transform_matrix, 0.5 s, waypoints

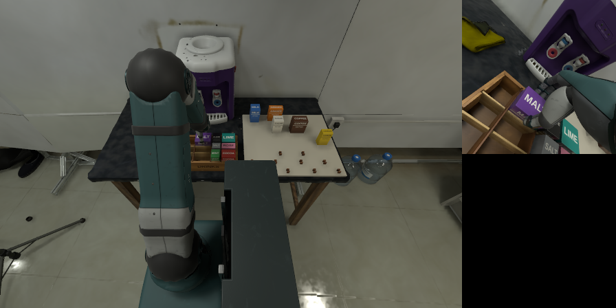R 70 -530 859, 0 -1 -100, 0 -100 1, 52, tips 15 11 125, 24 78 126, 6 78 126. Base. Head -90 52. Camera -60 98 1533, 0 -61 -79, -100 0 0
matrix: 1.000 -0.004 -0.004 0.070 -0.004 -1.000 -0.007 -0.530 -0.004 0.007 -1.000 0.859; gripper: 0.052; thumb: 0.015 0.011 0.125; index: 0.024 0.078 0.126; middle: 0.006 0.078 0.126
base: 0.000 0.000 0.000
head: -1.570 0.909

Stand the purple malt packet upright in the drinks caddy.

matrix: 1.000 -0.003 -0.004 0.070 -0.003 -1.000 -0.007 -0.530 -0.004 0.007 -1.000 0.859; gripper: 0.054; thumb: 0.015 0.009 0.124; index: 0.024 0.080 0.126; middle: 0.006 0.080 0.126
head: -1.567 0.909
